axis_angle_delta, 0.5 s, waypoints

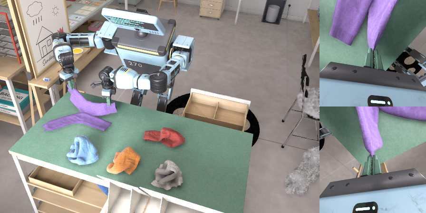R 390 -371 917, -1 -1 -100, 94 -33 0, 2. L 415 -101 886, 2 1 -100, -97 -23 -2, 2. Base. Camera 1681 620 2019, -74 -23 -63, -33 94 4

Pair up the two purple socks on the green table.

right position: 5.7 0.5 4.1; rotation: 0.01 0.01 1.00 17.6; gripper: 0.2
left position: 3.1 0.2 2.5; rotation: 0.00 0.02 -1.00 5.5; gripper: 0.2
base: 0.0 0.0 0.0
